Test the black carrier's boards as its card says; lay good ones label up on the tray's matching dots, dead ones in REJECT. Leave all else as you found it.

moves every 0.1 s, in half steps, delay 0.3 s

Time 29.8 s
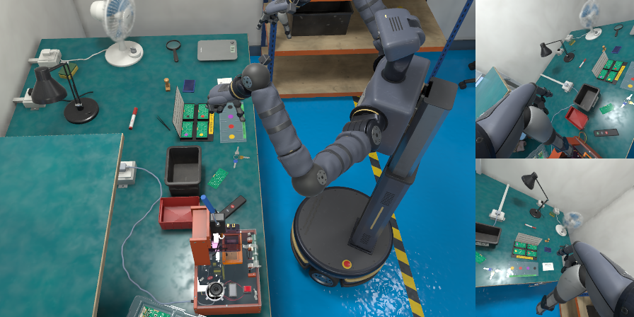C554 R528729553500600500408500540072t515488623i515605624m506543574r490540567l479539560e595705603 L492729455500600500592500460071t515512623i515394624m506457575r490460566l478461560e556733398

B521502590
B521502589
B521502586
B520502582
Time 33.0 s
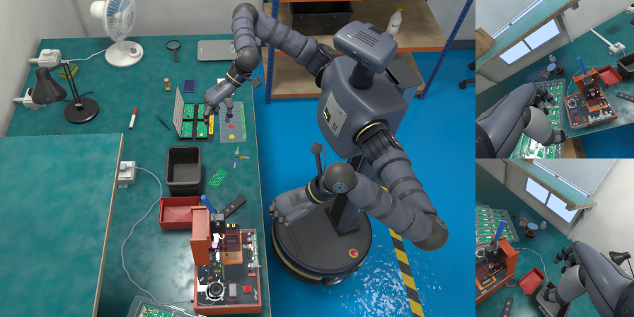C554 R481757475494595469410481460030t515515625i516577626m506543574r490540566l479539560e507731580 L533750389498599513598499521031t515485625i516422626m506457575r490460566l478461560e624743368

R445592532472490507500t500510500i500494500e515584560 L480566559511510504500t501489498i501511498m500500498r500500498l500500498
R447592533474490509500i500496500e520578555 L480568559513510505500t500497500i500503500m500500499r500500499l500500499
R452590538475492512500t500509498i501489497m500500499r500500499l500500499e523574549 L480568559516510503500t499501500i499497500l501500500
R457590543478496510500t500502500i500498500m500500501l500500499 L481568557518510501500t499504501m500500501r500500501
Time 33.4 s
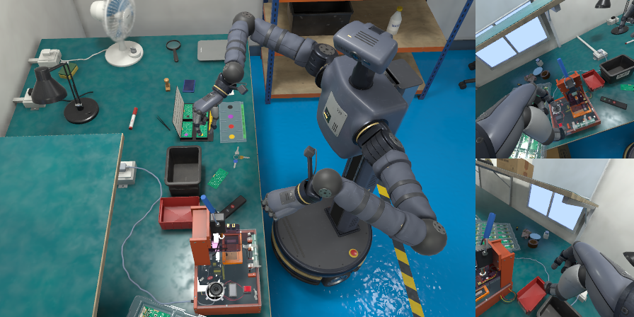C554 R470777480491586450415467458012t515526625i516563626m506543574r490540566l479539560e508750595 L529765402498597522599499512024t515482624i516427625m506457574r490460566l478461559e624746367

R462590550480498510500t501506498i501493498m500501500 L481568557520508502500
R469588557483502513500t501515495i502487495m500500498r500500497l500500498 L479568557522506502500t500501500e482508499
R479586565487506514500t500501500i500499500m500501500r500501500l500500501 L479570557524504503500e482502499
R488580571491510515500t500505499i500497499m500500499r500501499l500500499 L481568555526502501500e478508498
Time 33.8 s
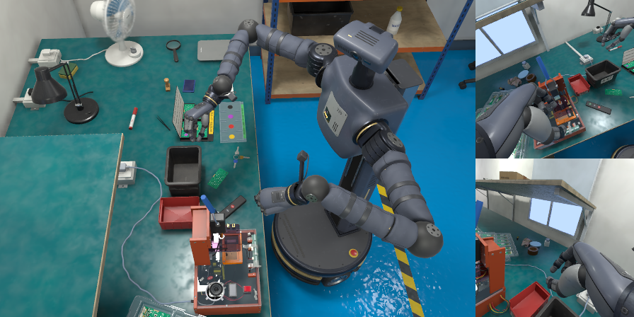C554 R460796489487576436420455461003t515533624i516557625m506543574r490540566l479539559e514766604 L524779415499594535600499505026t515482625i515424625m506457574r490460566l479461559e622749367

R496574573495512513500t499494502i498509502m500500502r500500502l501500501 L482566553528502501500
R506568576499516514500e568562538 L482566552531500500500
R513564580503520515500i499507502e572552536 L481564547531500500500
R521558583508522514500t500498501l500500501e576542537 L483564546531498500500
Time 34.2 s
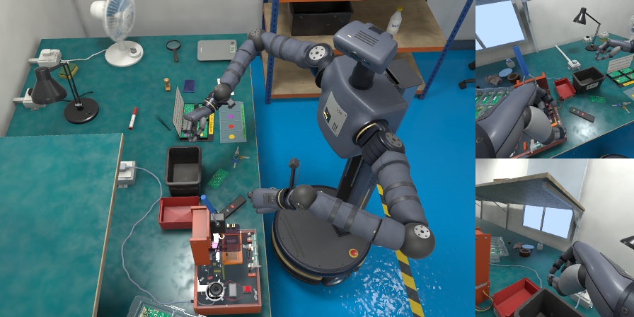C554 R457813503476570433423444470000t516538623i517553623m506544573r490541565l478539558e526783613 L520794428499585552600499503026t515482624i515424625m506457574r490460566l479461559e617751366

R528554589510524514500e576528537 L483562546533498498500
R533548592513528515500e572508538 L483558544533496498500
R538544591516530513500e560488536 L484556540533496498500
R542540590516532511500e548474534 L487554538533496498500
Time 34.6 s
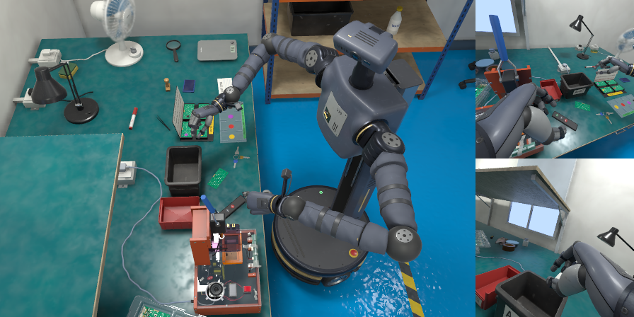C554 R460825522459569441425437479004t515533624i516560625m506544575r490540566l479539560e541792621 L516807439500571571600497503026t515482624i515424625m506457574r490460566l479461559e609755366

R544538590516532513500e537468530 L487556538533496498500
R544538590518530514500 L484556540533496498500
R542538590518530512500 L486556540533496496500
R542538590518532512500 L486556542531496496500
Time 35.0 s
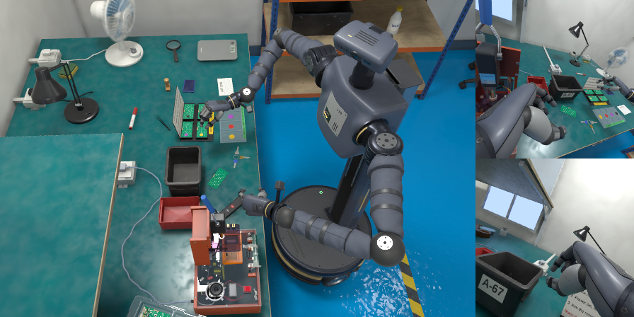C554 R468833542441570460427432489004t515533624i516560625m506544575r490540566l479539560e552787628 L513818448499552585600495504027t515482624i515424625m506457574r490460566l479461559e603769367

R542540590518534512500 L488556542531494498500
R532552586516530511500 L489552539531494498500e514618552
R520568575515528509500 L489548535529496497500e517612558
R500582551511520506500 L491538527523496498500e515582550
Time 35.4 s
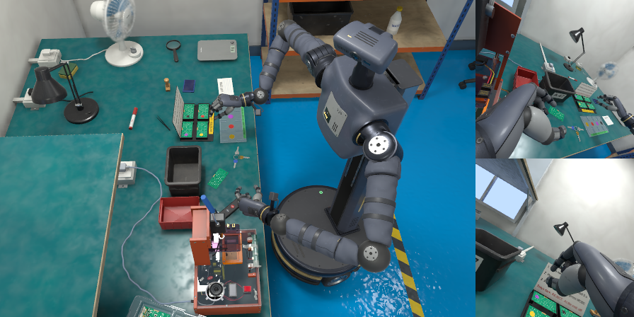C554 R476841562428567483432427496004t515533624i516560625m506544575r490540566l479539560e557782631 L509828457497530595599491506027t515482624i515424625m506457574r490460566l479461559e601792374

R479588523 L495526517515498499500e510552534
R473572505 L498512508506498499500e506526520
R482548499
R492522498
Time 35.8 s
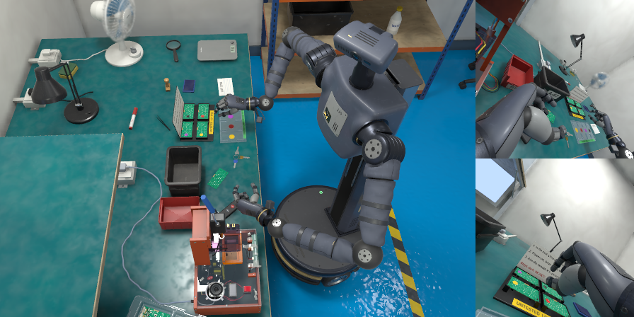C554 R477854573423564498436423499004t515533624i516560625m506544575r490540566l479539560e561790629 L508835463495515599599489507027t515482624i515424625m506457574r490460566l479461559e604808382

R498508500
L500500500
hold
hold
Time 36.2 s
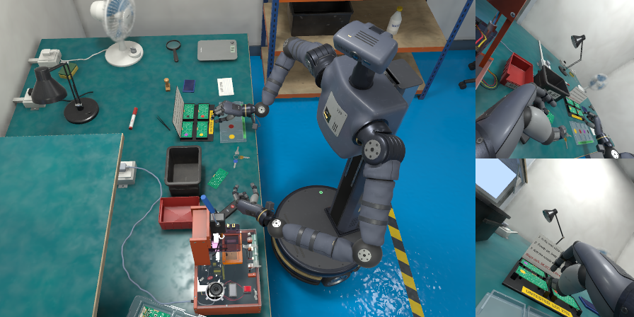C554 R474863573423564498436423499004t515533624i516560625m506544575r490540566l479539560e563801625 L508836463495513599599489507027t515482624i515424625m506457574r490460566l479461559e605811385

R496508501
R488518500
R480532498502502500500
R474542499
R471542501500502500500
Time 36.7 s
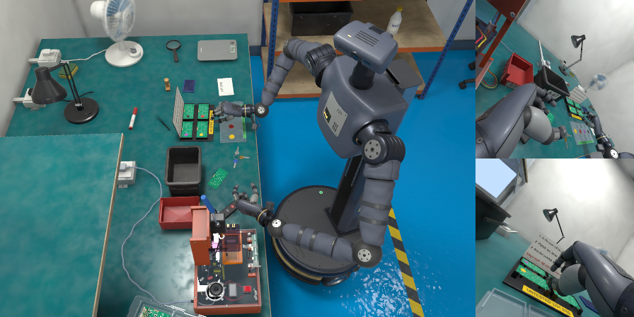C554 R472865573424564498436424499004t515533624i516560625m506544575r490540566l479539560e563802624 L508836463495513599599489507027t515482624i515424625m506457574r490460566l479461559e605811385

R469536500
R473522501
R478508500
R480502500
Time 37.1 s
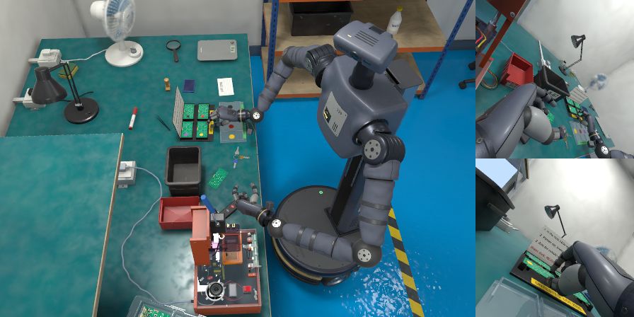C554 R466874573423564500436423500004t515533624i516560625m506544575r490540566l479539560e562810618 L507836463495513599599489507027t515482624i515424625m506457574r490460566l479461559e605811385

R482500501
R488500500
Rt500499500
hold
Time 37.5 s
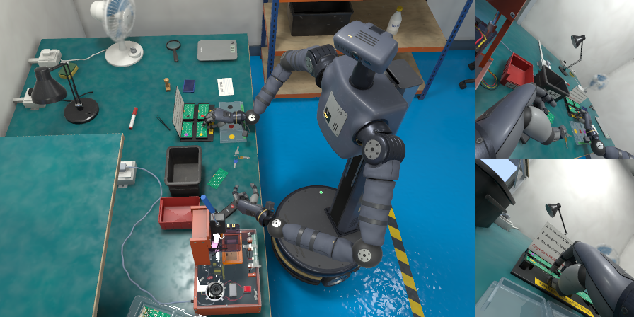C554 R462875573423564500436423500003t515534624i516560625m506544575r490540566l479539560e560812616 L508836463495513599599489507027t515482624i515424625m506457574r490460566l479461559e605811385

hold
Rt500504500i500496500
hold
Rt500504500i501495500
Rt500504500i501495500
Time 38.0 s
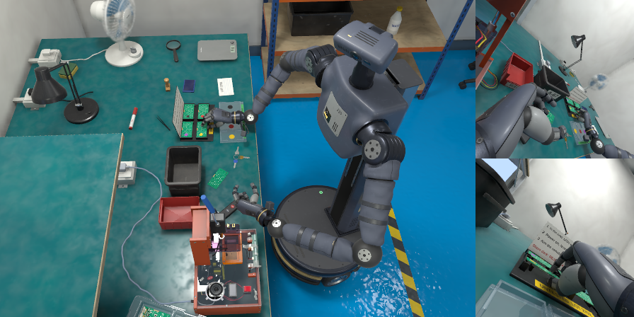C554 R461875573423564500436423500003t515534624i516560625m506544575r490540566l479539560e560812615 L507836463495513599599489507027t515482624i515424625m506457574r490460566l479461559e605811385

Rt500504500i501495500
Rt500501499i500498499
Rt501505498i501494497m500500499r500500499l500500499
Rt501509497i501490496m500500497r500500497l501500497
